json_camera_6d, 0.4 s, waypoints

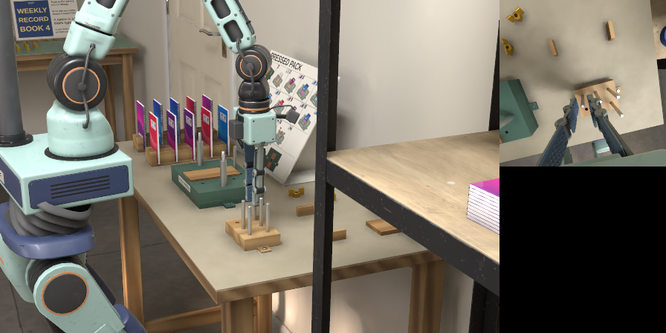R 11 58 1645, 1 95 31, 38 29 -88, 24. Camera 662, 0 -95 -32
{"arm": {"position": [0.011, 0.058, 1.645], "rotation": [0.926, -0.125, 0.355, 0.376, 0.289, -0.880], "gripper": 0.024}}

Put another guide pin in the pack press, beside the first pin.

{"arm": {"position": [0.011, 0.058, 1.645], "rotation": [0.924, -0.124, 0.361, 0.382, 0.287, -0.879], "gripper": 0.001}}
